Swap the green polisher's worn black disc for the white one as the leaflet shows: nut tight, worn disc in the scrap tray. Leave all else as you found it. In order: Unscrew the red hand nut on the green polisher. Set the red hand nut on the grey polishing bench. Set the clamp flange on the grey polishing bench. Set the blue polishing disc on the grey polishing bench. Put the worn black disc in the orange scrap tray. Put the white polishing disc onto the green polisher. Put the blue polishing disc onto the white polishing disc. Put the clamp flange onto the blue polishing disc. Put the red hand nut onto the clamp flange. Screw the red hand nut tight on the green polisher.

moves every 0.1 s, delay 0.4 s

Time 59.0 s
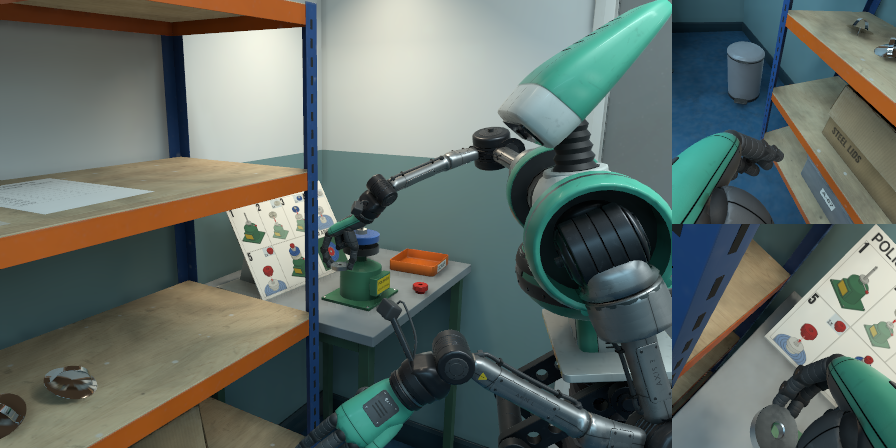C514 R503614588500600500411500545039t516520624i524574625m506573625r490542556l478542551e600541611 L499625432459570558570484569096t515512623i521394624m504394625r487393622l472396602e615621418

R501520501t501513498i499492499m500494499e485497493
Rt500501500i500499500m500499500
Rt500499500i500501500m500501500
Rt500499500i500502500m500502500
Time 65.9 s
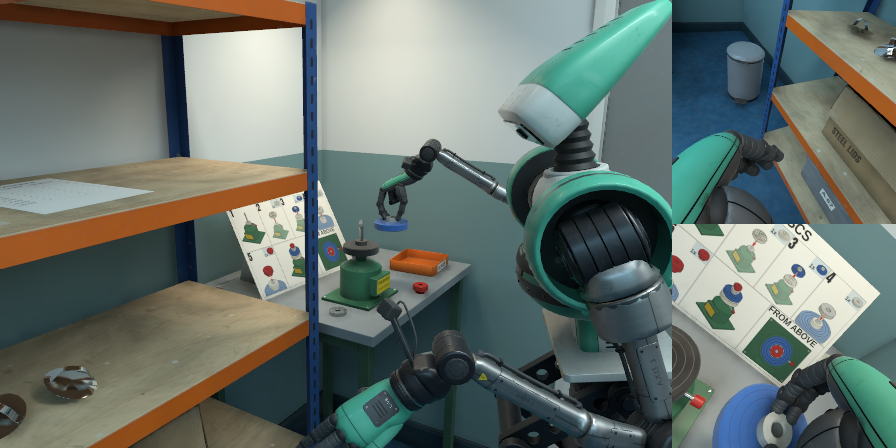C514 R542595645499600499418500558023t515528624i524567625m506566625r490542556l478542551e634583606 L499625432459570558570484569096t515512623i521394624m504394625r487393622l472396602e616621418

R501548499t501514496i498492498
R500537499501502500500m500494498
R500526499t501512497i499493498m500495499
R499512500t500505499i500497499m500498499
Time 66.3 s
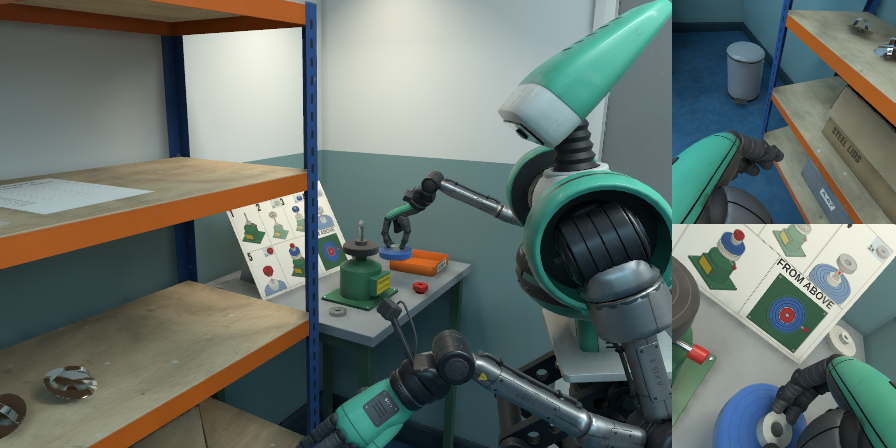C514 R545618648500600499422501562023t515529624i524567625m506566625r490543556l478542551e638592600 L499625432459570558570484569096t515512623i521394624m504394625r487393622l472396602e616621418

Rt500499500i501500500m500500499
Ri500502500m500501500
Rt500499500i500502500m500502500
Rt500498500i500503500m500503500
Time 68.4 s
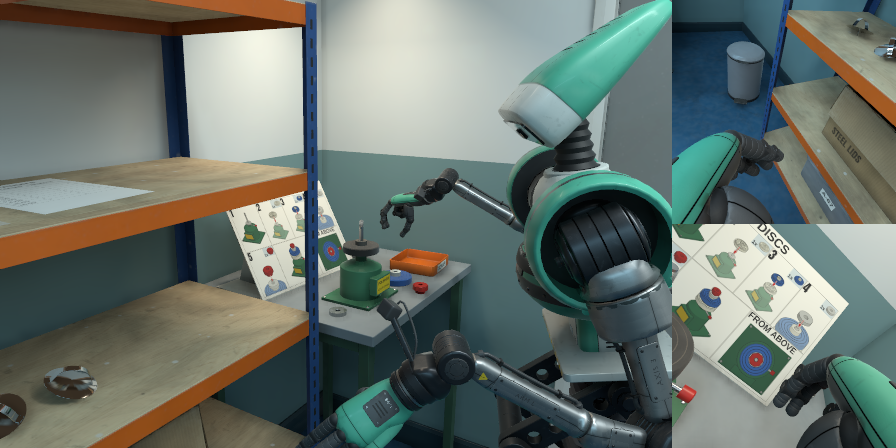C514 R542599645477594524423467555044t515517624i524576625m507576625r490540566l479539560e643598593 L499625432459570558570484569096t515512623i521394624m504394625r487393622l472396602e616621418

R464488465487496487500e474435533
R464501465486497487500e477425526
R466508466486497487500e478420517
R473517474488498490500e481437508
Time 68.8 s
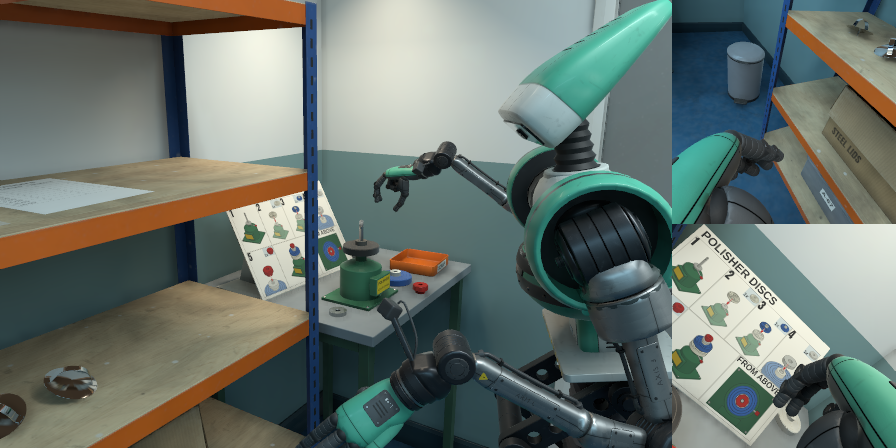C514 R535580637476594525420466550044t515517624i524576625m507576625r490540566l479539560e637588603 L499625432459570558570484569096t515512623i521394624m504394625r487393622l472396602e616621418

R483519484492498494500
R492518492
R498509497498499500500
hold
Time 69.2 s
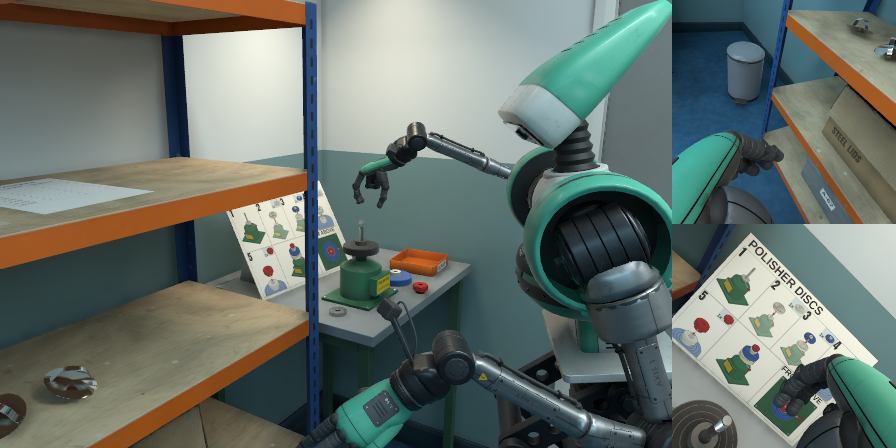C514 R522579622494600508414491550044t515517624i524576625m507576625r490540566l479540560e627559613 L499625432459570558570484569096t515512623i521394624m504394625r487393622l472396602e615622418

R500500500499500500500
hold
hold
R500514500
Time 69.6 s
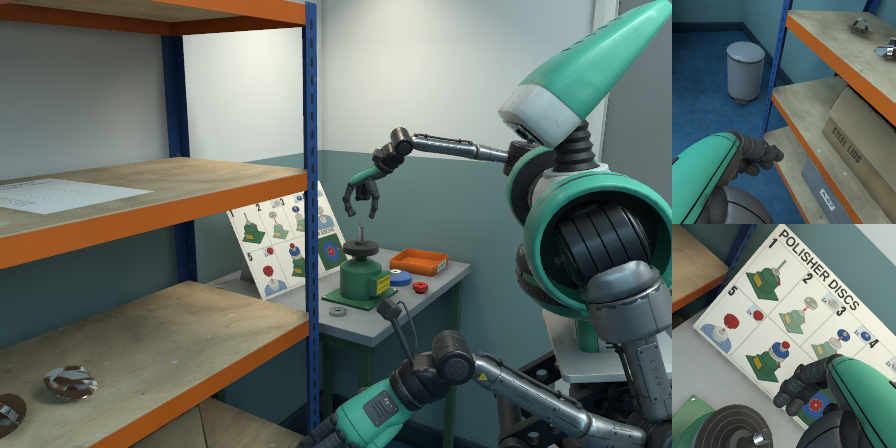C514 R517584617500600500413500549044t515517624i524576625m507576625r490540566l479540560e623549614 L499625432459570558570484569096t515512623i521394624m504394625r487393622l472396602e615621418

R500528500
R500538500
R500537500
R500530500
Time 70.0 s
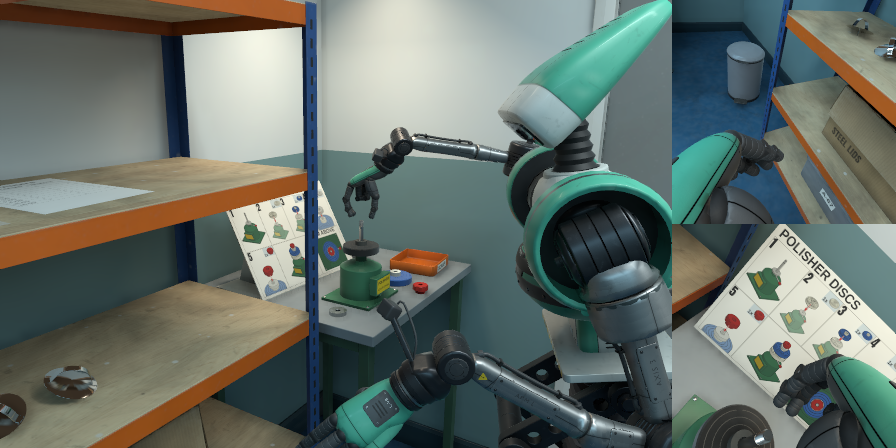C514 R517584617500600500413500549044t515517624i524576625m507576625r490540566l479539560e623548614 L499625432459570558570484569096t515512623i521394624m504394625r487393622l472396602e615621418

R500520500t500503500i500498500m500497500
R500509500t500508500i500492500m500491500
R500503500501499500500t500503500i500499500m500499500
Rt501513498i499494499m499495498r500500499l500500498
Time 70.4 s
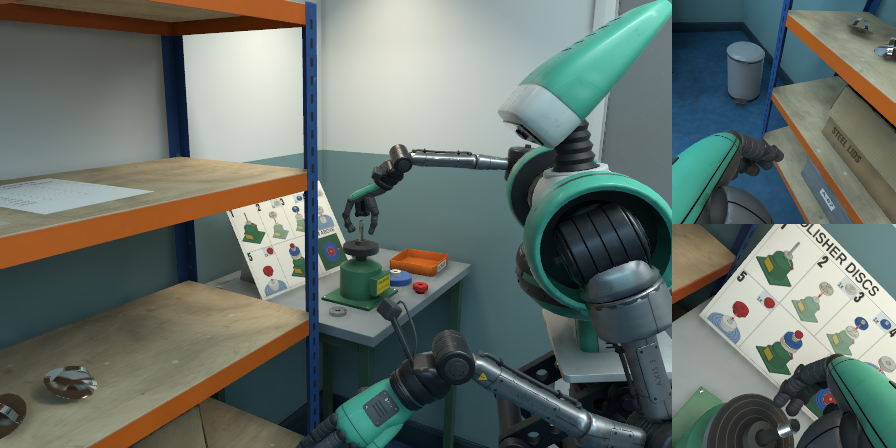C514 R517597617500600500413501549044t515517624i524576625m507576625r490540566l479540560e624552614 L499625432459570558570484569096t515512623i521394624m504394625r487393622l472396602e615621418

R500500500500500500500t500502500i500496500m500496500r500500501l500499500
Rt500498500i500496500m500496500
R500499500i501497501m500497501r500500501l500500501
Rt500508499i500497500m500497499r500500499
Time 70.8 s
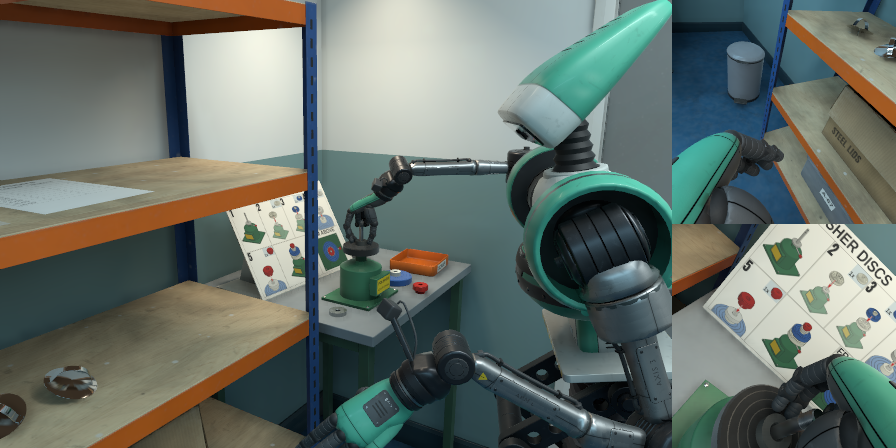C514 R517603617500600500413500548033t515523624i524571625m507571625r490540566l479540560e624553614 L499625432459570558570484569096t515512623i521394624m504394625r487393622l472396602e615621418

Rt502521495i499492498m499492497r500500497l500501498
Rt503532489i498487495m499487494l501500497
R500492500t503529490i498487495r500500497l501500497
R499478500t503527491i498486496m500488496r500500497l501501497
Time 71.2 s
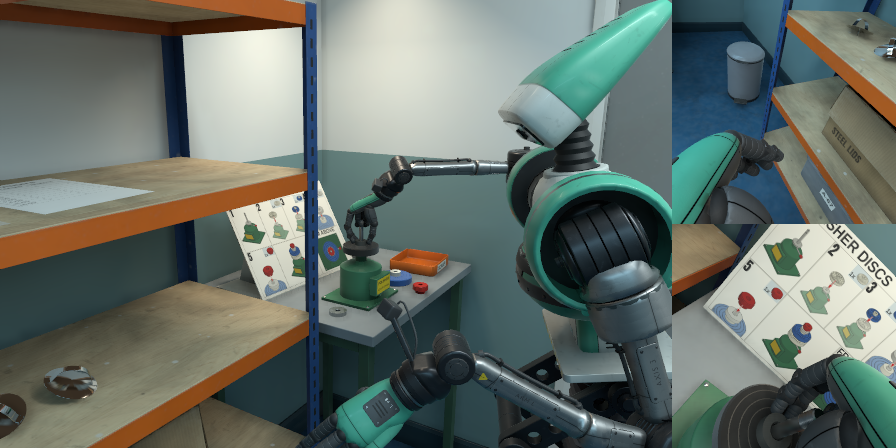C514 R517603617500600500413500548029t515523624i524568625m506567625r490540566l479539560e624553614 L499625432459570558570484569096t515512623i521394624m504394625r487393622l472396602e615621418

R499461500t502525491m500489496r500500497l501500498
R499448500t502523493i499488497m500491497r500500497l500500498
R503443504500501500500t502519495i499491498m500493498r500500497l500500498
R509446512500503500500t501514496i499494498m500495498l500500498
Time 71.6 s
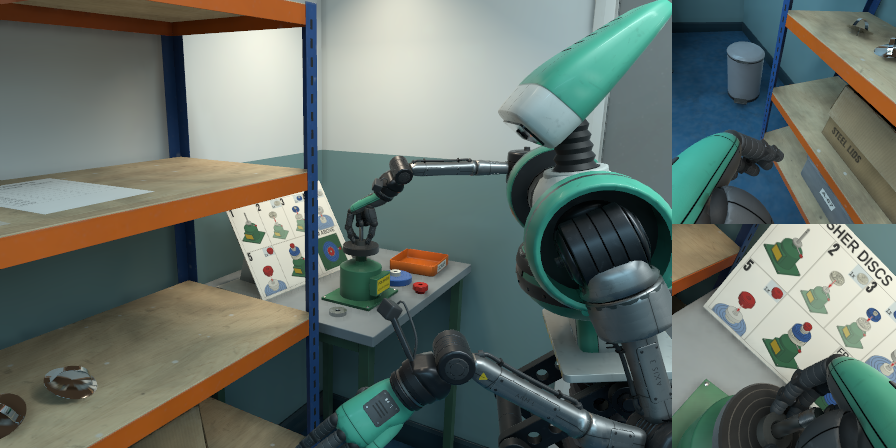C514 R517602617500600500413501548022t515528624i523566625m505564624r490540563l479539557e624553614 L499625432459570558570484569096t515512623i521394624m504394625r487393622l472396602e616621418

R519463524500505500500t500510498i499495499m500497499r500501497l500501498
R530486537500506500500t500506498i499496499m500498499l500501498
R537503545500507500500t500505499i500497499m500498499
R540511547500508499500t500505499i500496499r499502499l500501499e511551493
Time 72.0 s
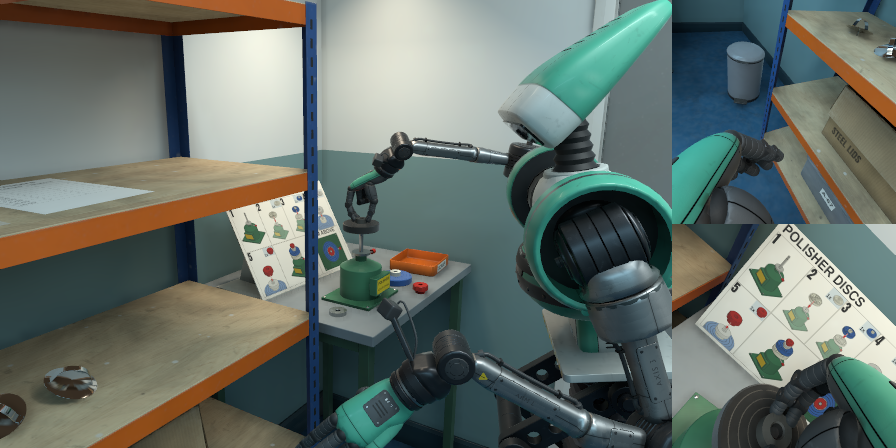C514 R518584618500600500413500549022t515528624i524566625m506564625r490540560l479540554e623549614 L499625432459570558570484569096t515512623i521394624m504394625r487393622l472396602e615621418

R539515546500508499500t500508499i499495499m500497499l500501500e510541491
R539518545500508499500t501512497i499493498m500495498e511534490
R537523544500508499500
R536529543501508499500t501512497i499492498m500494498
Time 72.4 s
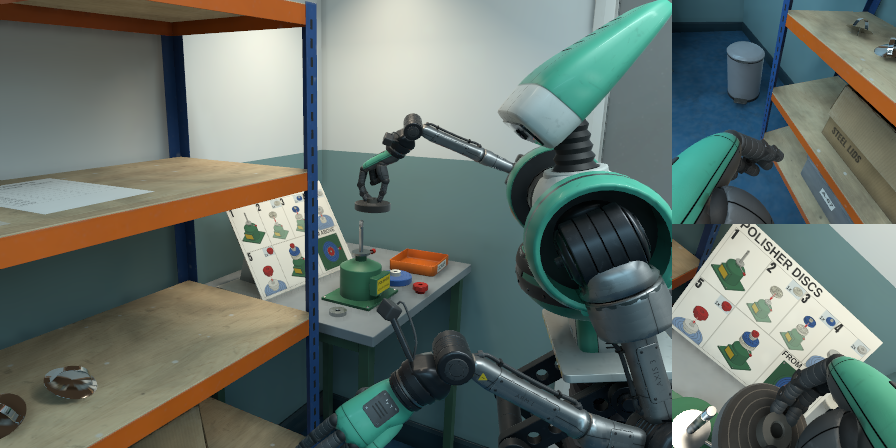C514 R528576631499600500417499555024t515527624i524567625m506566625r490541557l479541552e627561613 L499625432459570558570484569096t515512623i521394624m504394625r487393622l472396602e615621418

R533535540501508499500l500500499
R531540537500509499500m500495499r500501499
R528544534500508499500t501511497i499493498
R526546532501508500500t500510498
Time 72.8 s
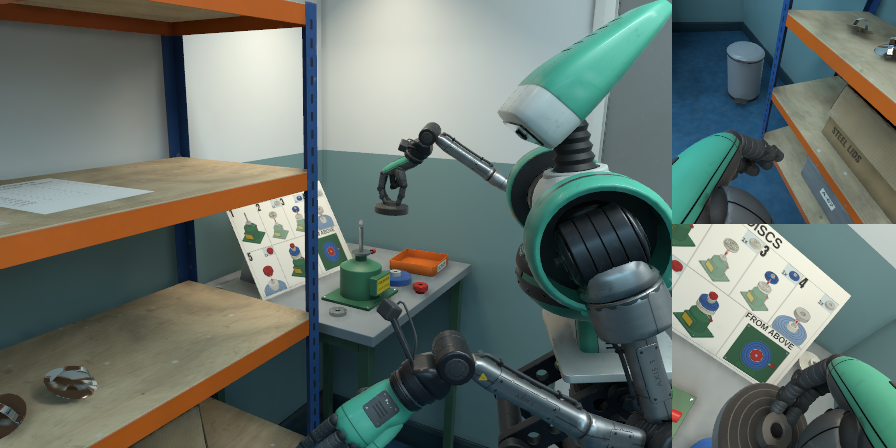C514 R542583649499600499423500564023t515528624i524567625m506565625r490542556l478542552e631576609 L499625432459570558570484569096t515512623i521394624m504394625r487393622l472396602e615622418

R525547530501508500500t500509498i499495499m500496499
R525546528501508500500e508512490
R522541525501507499500t501509498m500497499
R517533520501505499500t501507498i500496499r500500501l501500501
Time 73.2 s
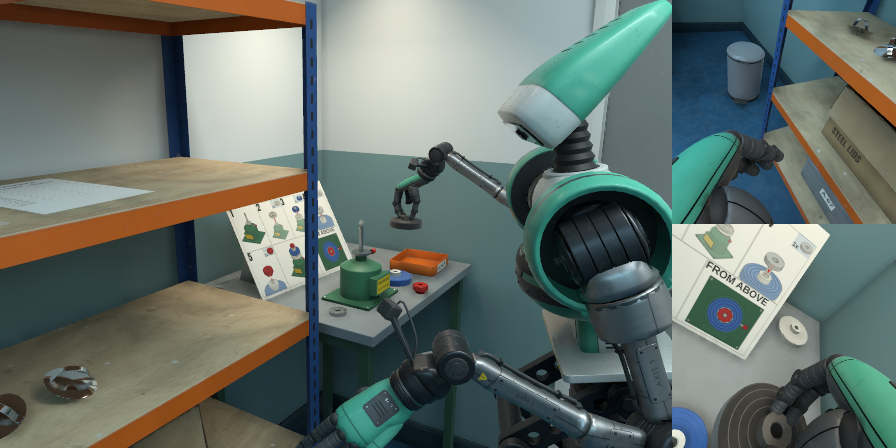C514 R555598664500600499431501572023t515528624i524566625m506565625r490543556l478542551e634586604 L499625432459570558570484569096t515512623i521394624m504394625r487393622l472396602e615622418

R511521513500503500500m500498499
R505510506t500506498i500497499r500499502l501499502
Rt500507499i499495499m500497499
R500499500501501500500t501511498i499494499m500495499
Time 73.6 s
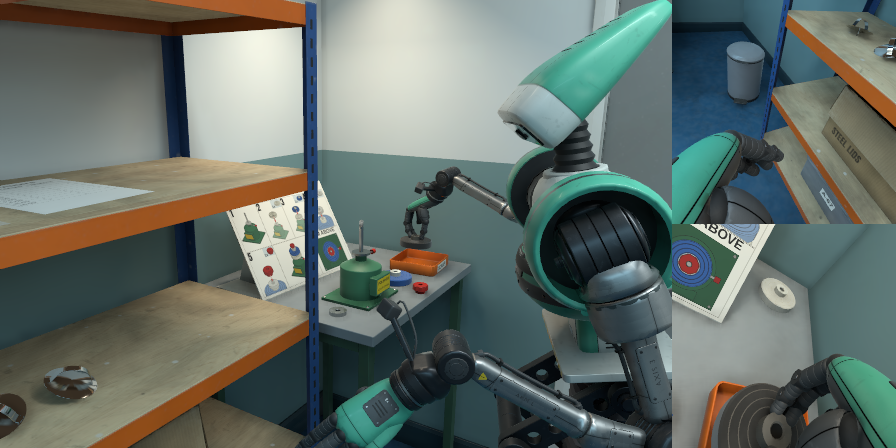C514 R564616676500600500439500579024t515527624i524567625m506565625r490543556l478542551e637591600 L499625432459570558570484569096t515512623i521394624m504394625r487393622l472396602e615622418

Rt501514497i499492498m500494498r500500499l500500499
Rt501513497r500501498l500501499
Rt501510498i499495499m500496499
Rt501508498i499496499m500497499
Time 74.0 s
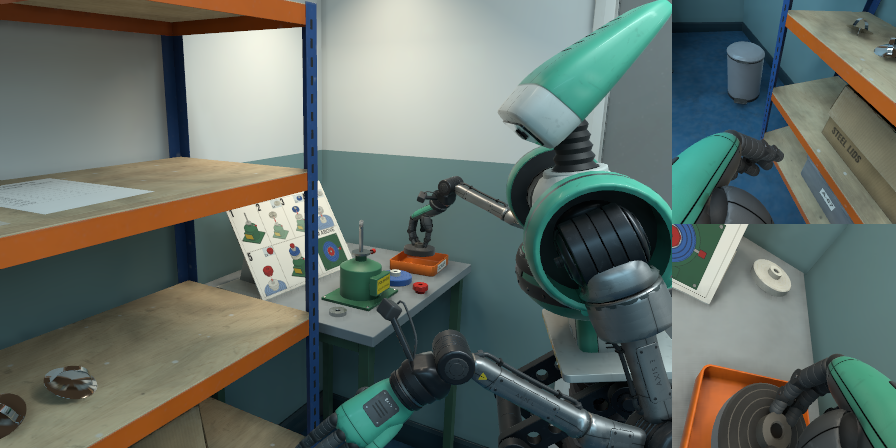C514 R567622679500600499441501581024t515527624i524567625m506565625r490542558l479541552e637592600 L499625432459570558570484569096t515512623i521394624m504394625r487393622l472396602e615622418

R498504501t501505498i499497499m500498499r500500501
R496512504t501504499i499498499m500499499r500499502l501499502
R496520505r500499503l501499503
R498524504t501508499i499495499m500497499
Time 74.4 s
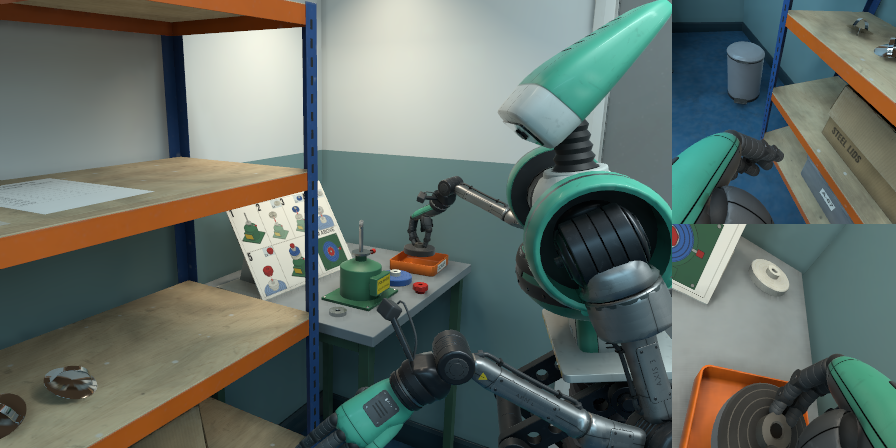C514 R567622679500600500442500581023t515527624i524566625m506565625r490543556l478542551e637593600 L499625432459570558570484569096t515512623i521394624m504394625r487393622l472396602e615622418

R499523501t501513497i499492498m500494498l500500501
R500518500t501516496i499490498m500492498r500500498l500500499
R500511499t500508498i499495499m500497499r500500499l500500499
Rt500499500i500501500m500501500r500500501l501500500
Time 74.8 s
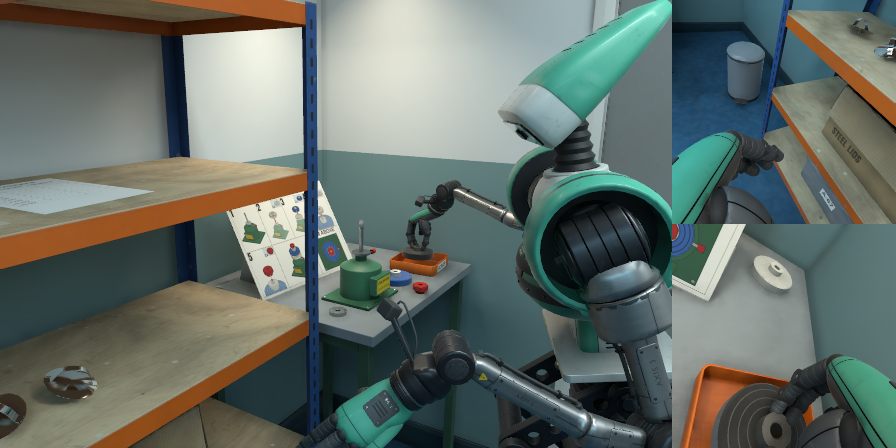C514 R566626680500600500442500581025t515527624i524567625m506565625r490542559l479541553e636593600 L499625432459570558570484569096t515512623i521394624m504394625r487393622l472396602e615622418

Ri500502500m500502500r500500501l500500501
Rt500498500i500502500m500503500
R500500500t500498500i500503500m500503500
R500500500500499500500t500497500i500503500m500503500
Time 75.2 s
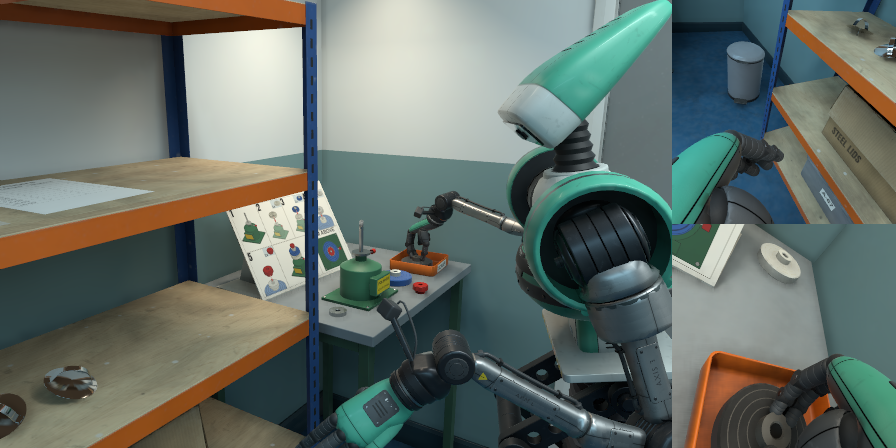C514 R566634681500600500442500581023t515527624i524566625m506564625r490542558l479541553e636595599 L499625432459570558570484569096t515512623i521394624m504394625r487393622l472396602e615622418

Rt500492500i500509500m500508500r500500502l500500502
Rl501498503
Ri500507500r500500503l501499504
Ri500502500m500502500l501499503
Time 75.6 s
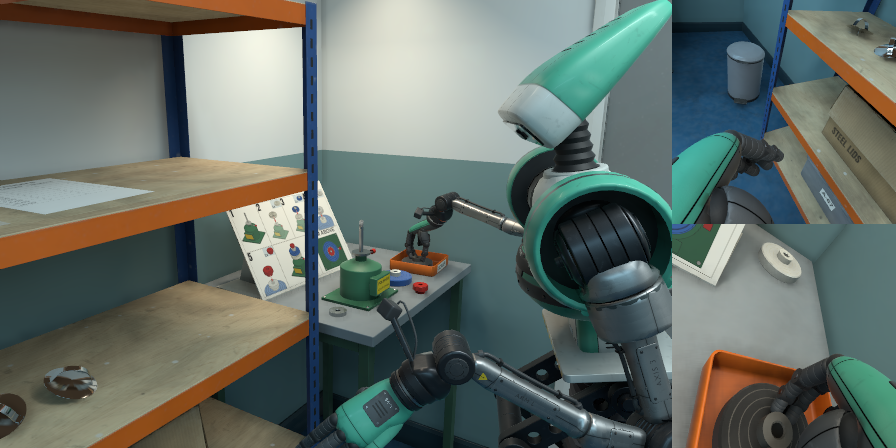C514 R566634681500600500442500581028t515525624i524569625m506568625r490542560l478541554e636595598 L499625432459570558570484569096t515512623i521394624m504394625r487393622l472396602e615622418

R500492500r500500502l500500502
R500479500r500500502
R501471499502500504500i500499500l500500501
R504471498506500510500r500499501
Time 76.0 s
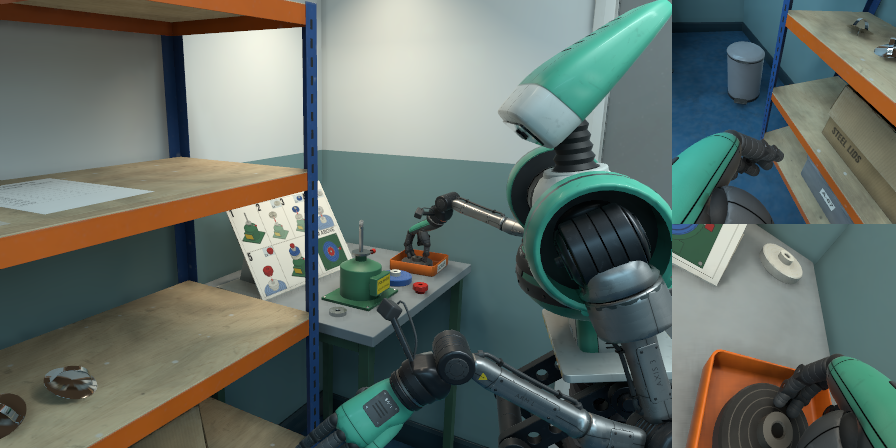C514 R566634681500600500441500581044t515518624i524577625m506575625r490542562l479539557e636595598 L499625432459570558570484569096t515512623i521394624m504394625r487393622l472396602e615622418

R507476495509501515500i500499500
R511478494511501517500i500499500r500499501
R510483494509500513500
R506491497505500507500
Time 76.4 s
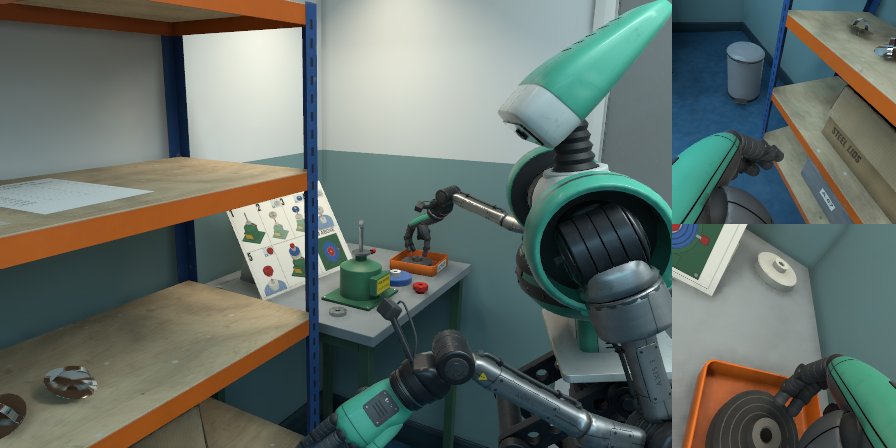C514 R565627681498600501441498581045t515517624i524578625m506576625r490542564l479539559e636594599 L499625432459570558570484569096t515512623i521394624m504394625r487393622l472396602e615621418

hold
hold
hold
hold
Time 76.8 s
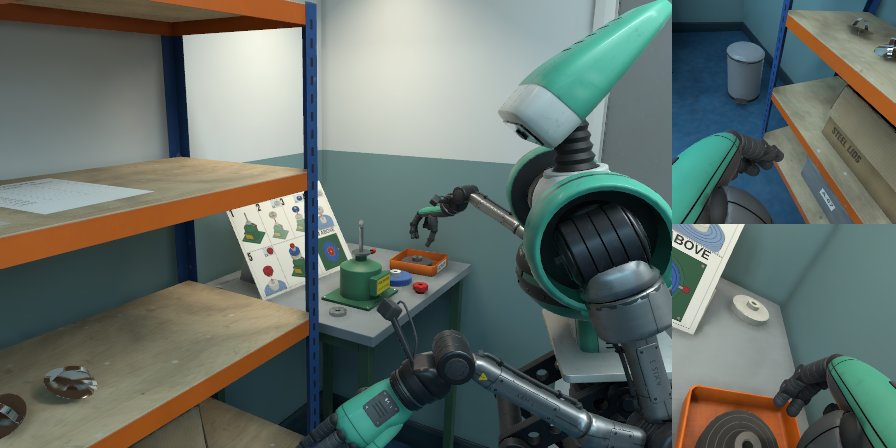C514 R568618679478597514444476579044t515517624i524577625m506576625r490541565l479539559e642602590 L499625432459570558570484569096t515512623i521394624m504394625r487393622l472396602e615622418

B501494505
B504483513
B507469522
B510458529
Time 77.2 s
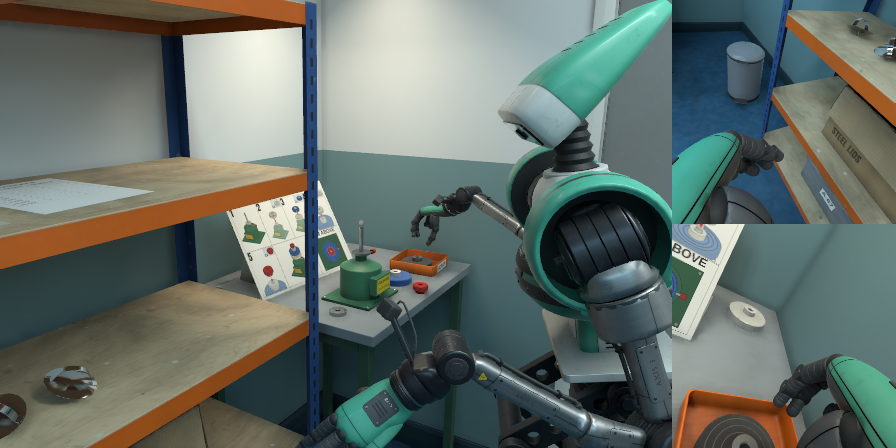C514 R568618679476596515445474579044t515517624i524576625m506576625r490541566l479539560e642603589 L499625432459570558570484569096t515512623i521394624m504394625r487393622l472396602e615622418

B513449536
B515443541
B515440544
B515440544
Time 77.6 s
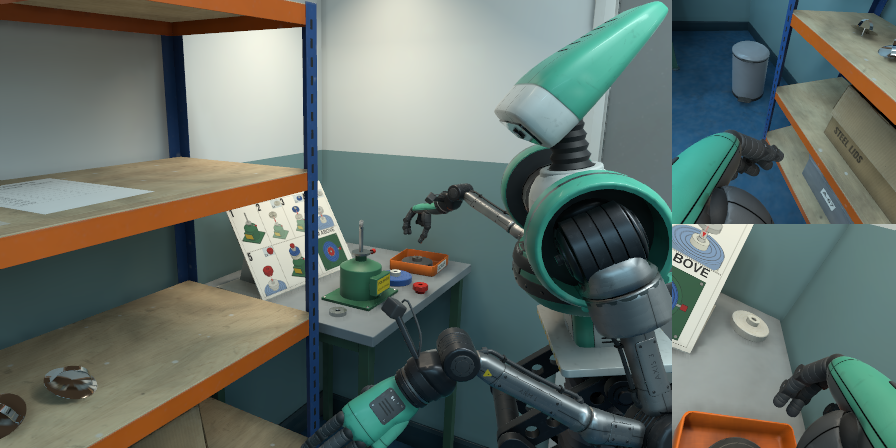C514 R560617684476596515441474577044t515517624i524576625m506576625r490541566l479539559e639603596 L501625435456570556567484572096t515512623i521394624m504394625r487393622l472396602e618621424

B514442542
B513448537
B510457531
B508469522
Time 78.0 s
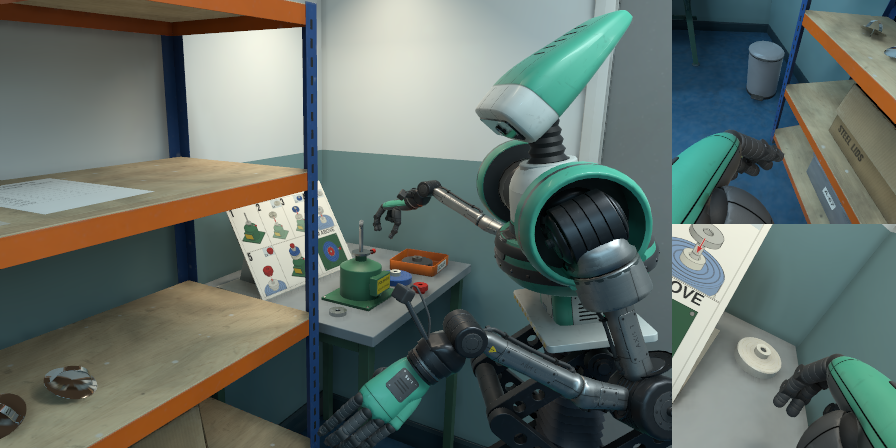C514 R537618701474596511433474570044t515517624i524576625m506576625r490541566l479539560e626603620 L507625446450570551559484579096t515512623i521394624m504394625r487393622l472396602e623622447

L500501497500500500500 B504481513
hold
hold
hold
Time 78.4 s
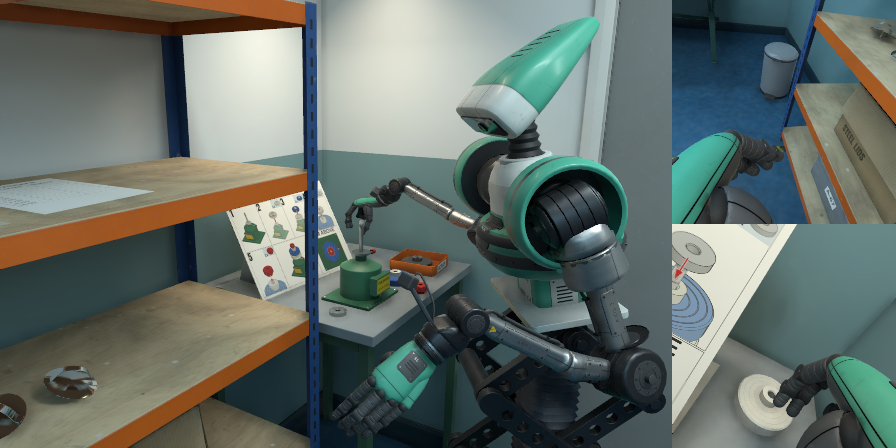C514 R515619713474596508426475563044t515517624i524576625m506576625r490541566l479539560e611603642 L510625457446571545551485585096t515512623i521394624m504394625r487393622l472396602e626621469

hold
hold
hold
hold
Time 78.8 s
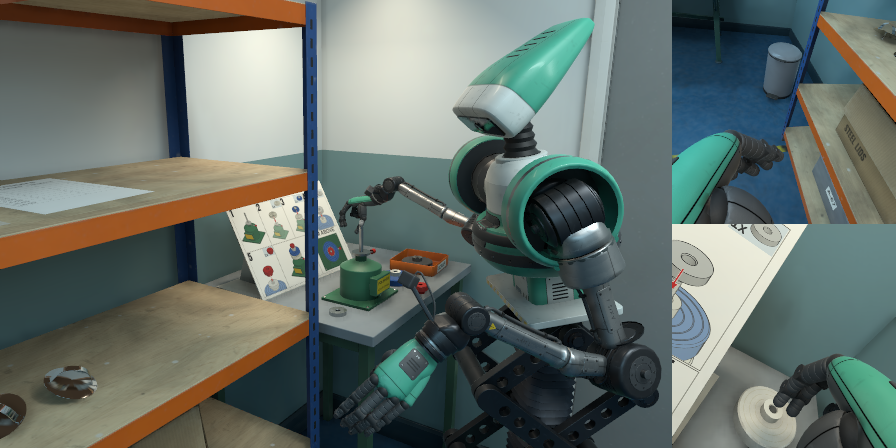C514 R512618714473596508426474562044t515517624i524576625m506576625r490541566l479539560e607603646 L511625457445571544549485586096t515512623i521394624m504394625r487393622l472396602e626622475

hold
R490503509499496495500
R479506519498492490500
R470507527497490486500
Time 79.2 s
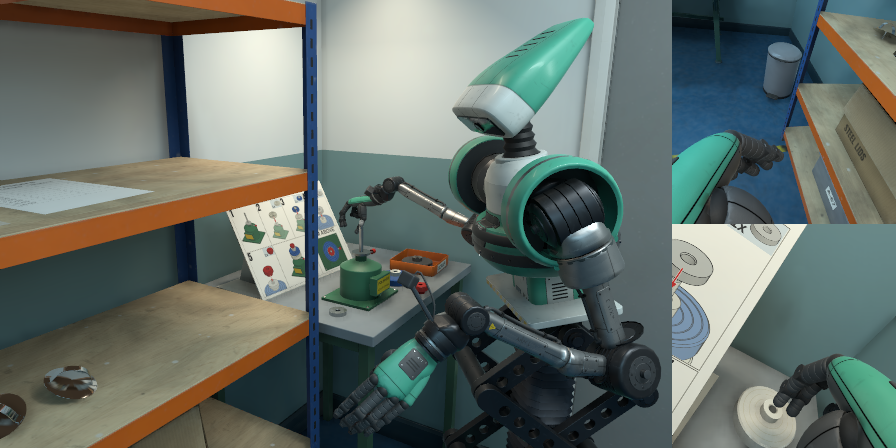C514 R512618714473596508426474562044t515517624i524576625m506576625r490541566l479539560e607603646 L510625458445571544549485586096t515512623i521394624m504394625r487393622l472396602e626622475

R469508529497489485500
R474506526497491487500
R480504522498493490500
R488501515500496494500
